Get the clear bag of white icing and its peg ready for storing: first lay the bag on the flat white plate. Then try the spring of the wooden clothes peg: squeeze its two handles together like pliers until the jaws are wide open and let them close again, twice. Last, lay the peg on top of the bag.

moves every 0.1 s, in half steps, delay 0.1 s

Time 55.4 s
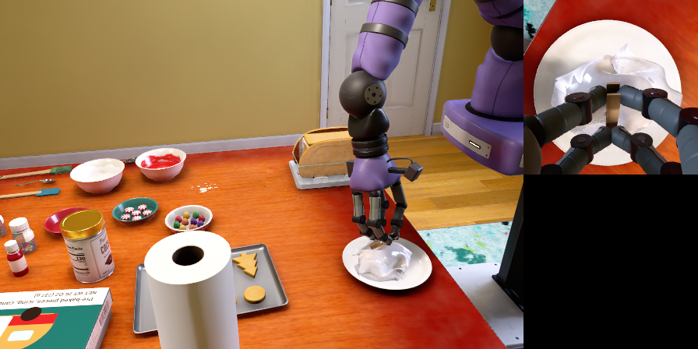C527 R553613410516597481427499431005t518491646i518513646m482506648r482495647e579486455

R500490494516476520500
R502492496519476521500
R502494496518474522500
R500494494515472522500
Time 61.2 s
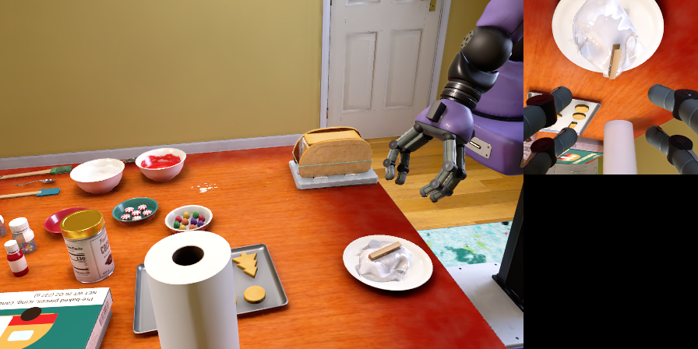C527 R565589413453582468556500417056t518464647i518536647m482536647r482464647e637467441

R500502500
hold
hold
R500502500
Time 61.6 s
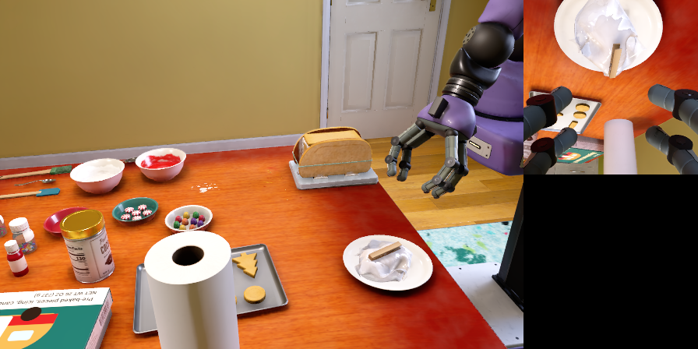C527 R565588414453582468556500417056t518464647i518536647m482536647r482464647e638467442

hold
hold
hold
hold
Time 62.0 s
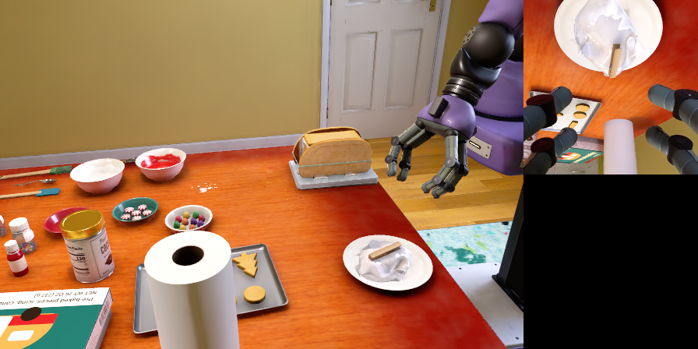C527 R565588414453582468556500417056t518464647i518536647m482536647r482464647e638466442

hold
hold
hold
hold
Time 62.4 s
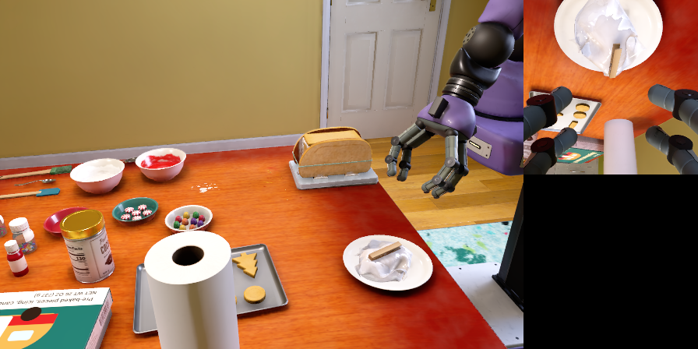C527 R565588414453582468556500417056t518464647i518536647m482536647r482464647e638466442

done
